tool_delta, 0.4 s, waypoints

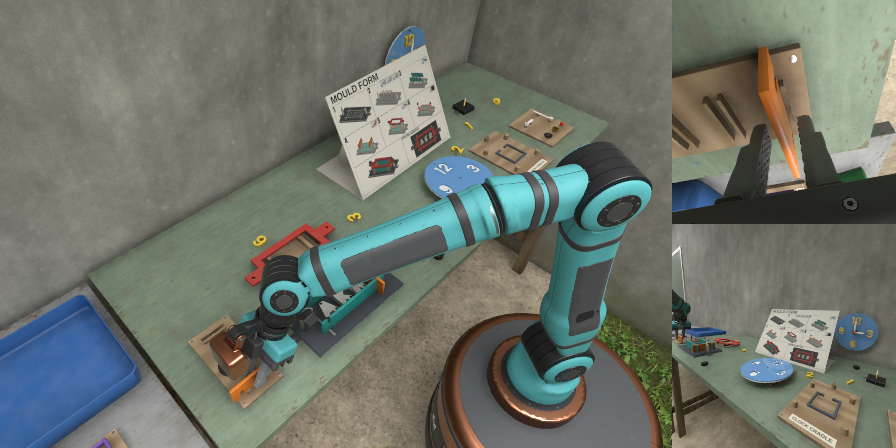R -149 867 422, -30 91 -29, 70 1 -71, 24. Camera 910, 1 72 69, 100 -1 0

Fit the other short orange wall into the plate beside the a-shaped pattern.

R500500500500500500476
